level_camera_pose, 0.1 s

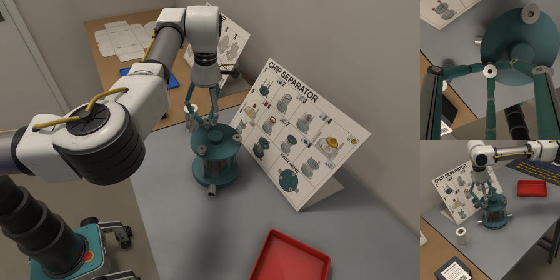R -15 527 595, 0 100 0, -56 0 -83, 22, tips 0 -18 198, 17 7 198, -12 10 198. Base. Camera 705, -1 72 70, 100 1 0
R496632399500600500444500417022t500500500i500500500m500500500 B500500500

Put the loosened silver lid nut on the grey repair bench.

R496631399500600500454500411007t500517494i478487491m520488492
